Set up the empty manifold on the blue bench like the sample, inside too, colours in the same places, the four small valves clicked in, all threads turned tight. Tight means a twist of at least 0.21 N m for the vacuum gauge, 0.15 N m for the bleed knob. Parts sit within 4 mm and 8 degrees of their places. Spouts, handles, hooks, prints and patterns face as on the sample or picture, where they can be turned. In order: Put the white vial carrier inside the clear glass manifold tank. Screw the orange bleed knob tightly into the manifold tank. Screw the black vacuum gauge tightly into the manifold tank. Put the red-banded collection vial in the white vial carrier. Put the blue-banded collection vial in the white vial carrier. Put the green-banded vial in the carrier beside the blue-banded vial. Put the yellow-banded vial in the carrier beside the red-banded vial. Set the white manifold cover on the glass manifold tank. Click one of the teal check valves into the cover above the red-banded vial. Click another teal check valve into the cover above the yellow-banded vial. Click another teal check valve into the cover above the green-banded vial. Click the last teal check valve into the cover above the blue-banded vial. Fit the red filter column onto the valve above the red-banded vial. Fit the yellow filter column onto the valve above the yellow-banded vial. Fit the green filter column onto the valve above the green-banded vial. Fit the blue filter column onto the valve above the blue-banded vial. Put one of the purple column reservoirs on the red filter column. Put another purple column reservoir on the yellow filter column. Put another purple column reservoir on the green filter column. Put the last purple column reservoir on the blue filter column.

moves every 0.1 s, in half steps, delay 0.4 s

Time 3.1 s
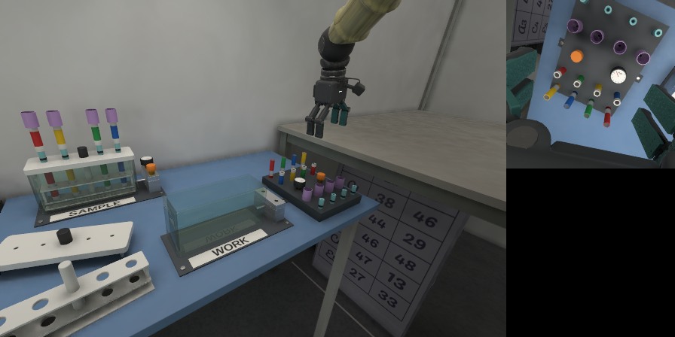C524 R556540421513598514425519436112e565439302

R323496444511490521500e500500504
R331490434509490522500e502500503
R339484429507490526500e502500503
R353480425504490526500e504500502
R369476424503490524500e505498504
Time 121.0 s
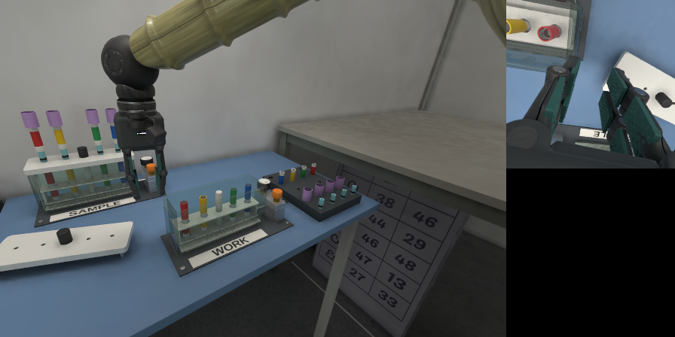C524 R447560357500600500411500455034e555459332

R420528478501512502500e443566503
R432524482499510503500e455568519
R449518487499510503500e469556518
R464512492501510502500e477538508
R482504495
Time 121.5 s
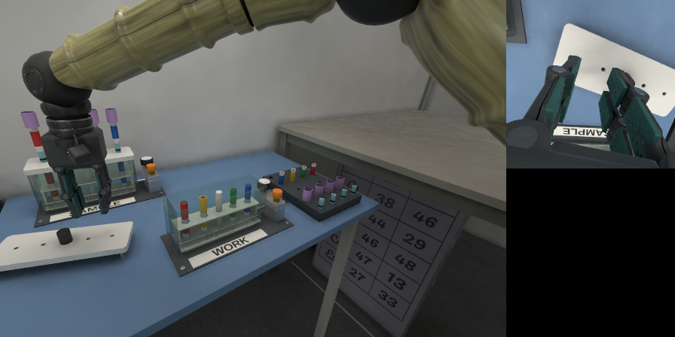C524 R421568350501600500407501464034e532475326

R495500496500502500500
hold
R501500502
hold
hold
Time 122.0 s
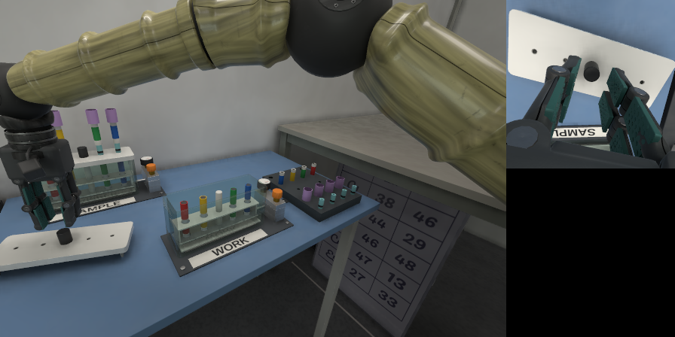C524 R408573347500600500404500472034e524487328

hold
R501500502
hold
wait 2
R499514498
R499530498
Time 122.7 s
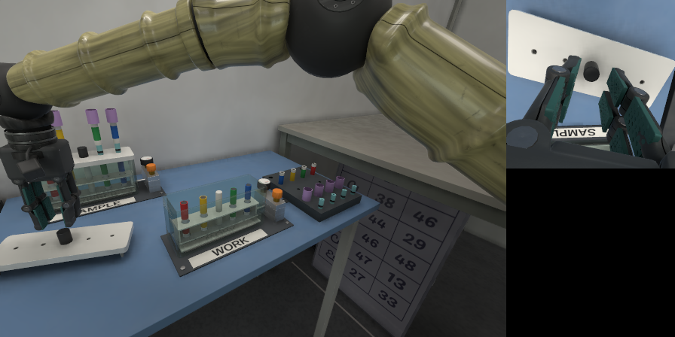C524 R408573347500600500404500472034e523487328

R499544498e496522517
R499548498e501528528
R502540499e501522523
R500526500
R499510498
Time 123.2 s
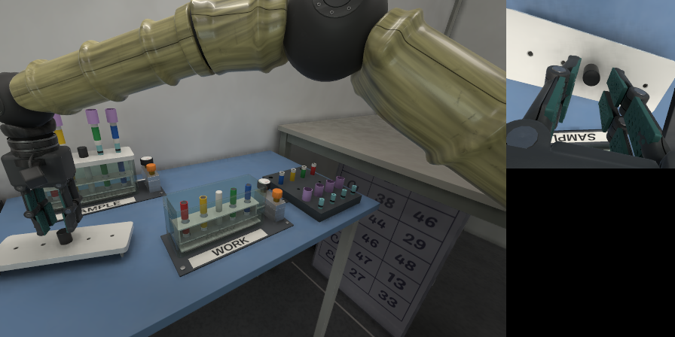C524 R408577347500600500404500472034e523489328

hold
hold
R502498499500500500466
hold
R500500500
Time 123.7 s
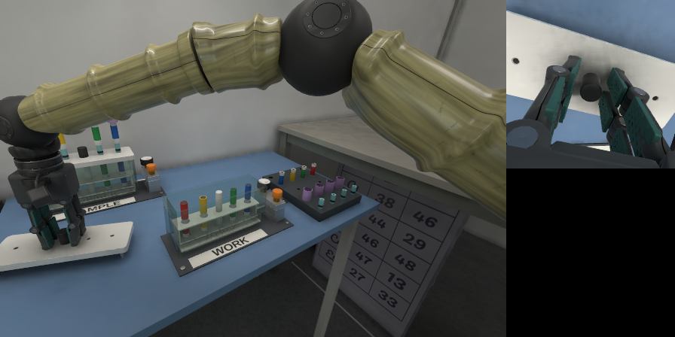C524 R408585347500600500404500472034e522493333

hold
R500498500
R500490500
R503474501
R512442504
R521416508501498502500
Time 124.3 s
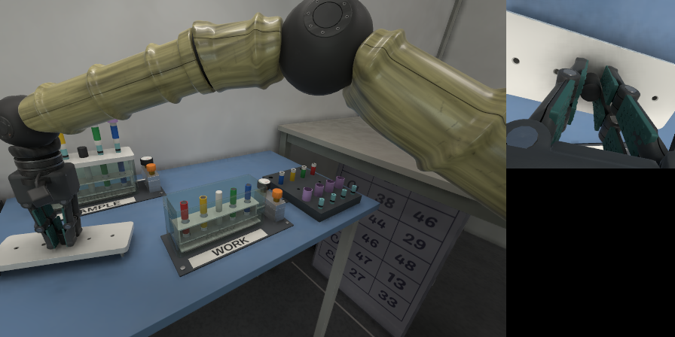C524 R408585347500600500404500472019e522493332

R532394510501496502500e543446504
R541390512500492500500e550444508
R550394516500490500500e556442510
R558400517500488500500e562440513
R575414521500490500500
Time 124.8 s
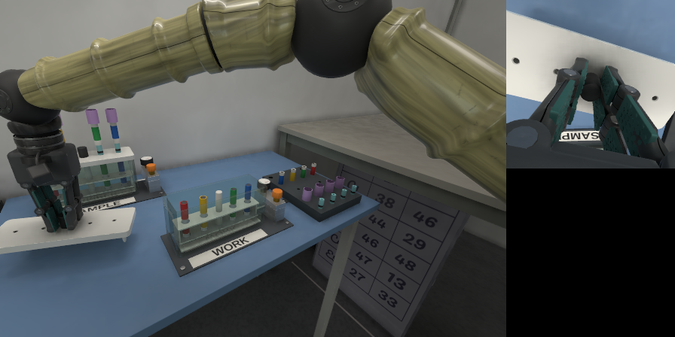C524 R411572348500600500404500471019e526487332

R588430527500490500500
R600454531499490498500
R607472534499490498500e599456537
R610488535499490498500e601464540
R611498534499488498500e601468536
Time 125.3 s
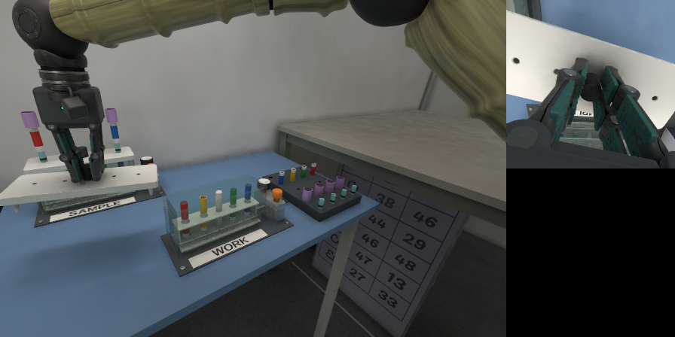C524 R427547353500600500407500463019e543471335

R610506532500488500500e599474532
R607512531502490499500e597482533
R603516532501490497500
R595518530499490498500
R579518524499490498500
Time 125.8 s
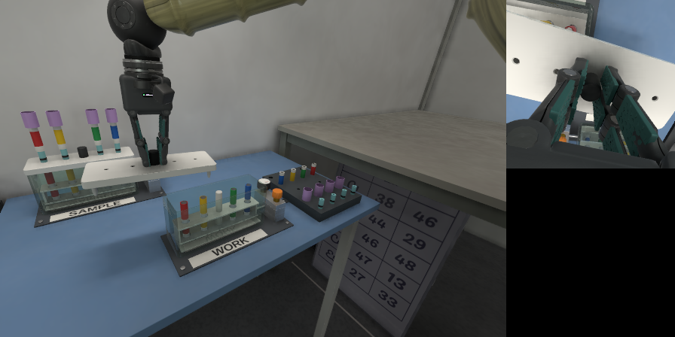C524 R456544362500600500412500453019e569459344

R562514515500490500500
R540510510
R520506506e516504511
R508500502
R502498499
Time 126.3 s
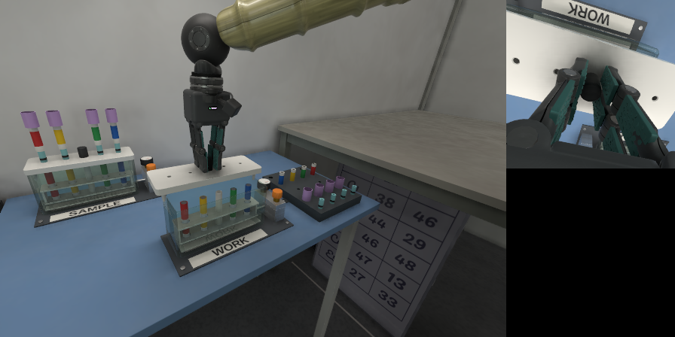C524 R481549369500600500417500444019e593456351

hold
hold
hold
hold
R500498500
R500502500497500499500
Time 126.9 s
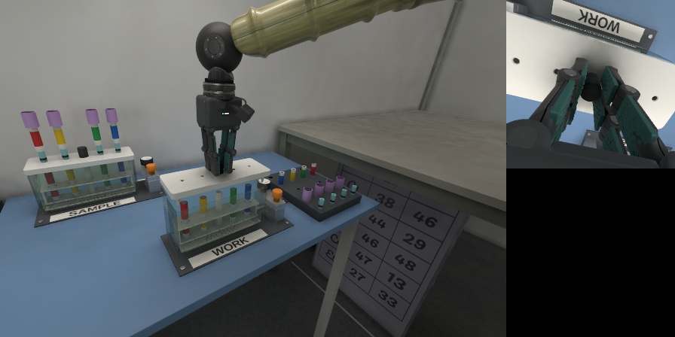C524 R485551370500600500418500443019e598456354

R500506500
R500506500
R501504497
R501504497
R499506498
R500506500
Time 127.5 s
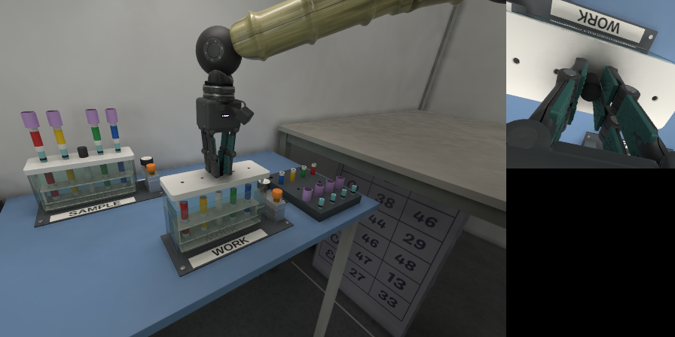C524 R485553371500600499418499443019e598457355

R500504500
R499504498
R499506498
R500506500
R502506499
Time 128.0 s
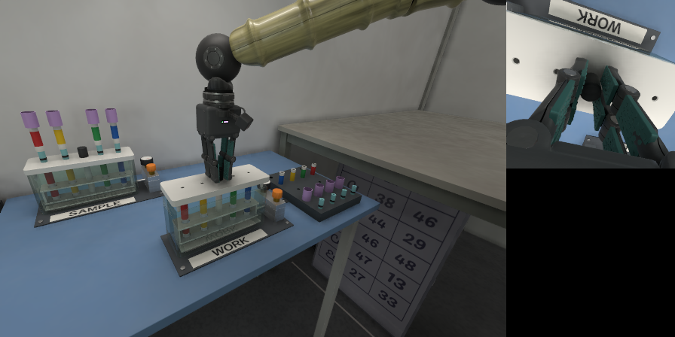C524 R485556371500600499418500443019e597458355

R502506499
hold
R500498500
hold
hold
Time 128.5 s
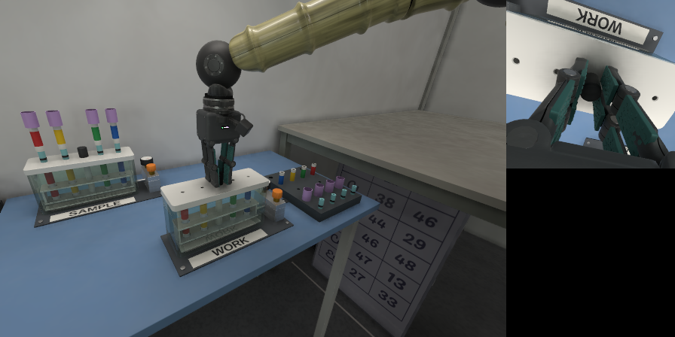C524 R485559370500600499418499443019e596458355

R500500500500500500510
R500500500500500500509
hold
hold
R501490497
R501472497e509498499
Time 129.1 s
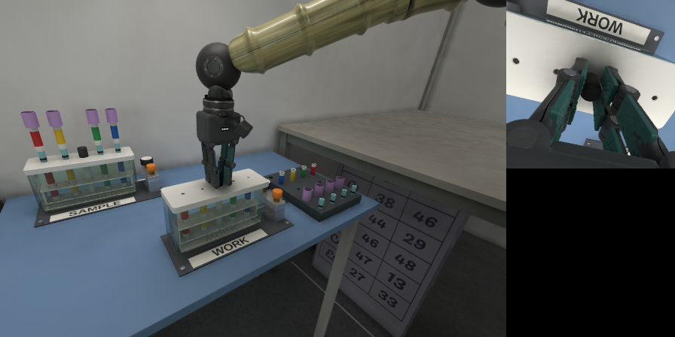C524 R485559370500600499418500443021e595458355

R502454499
R504444502
R518448505
R540464510
R568482521e568496507
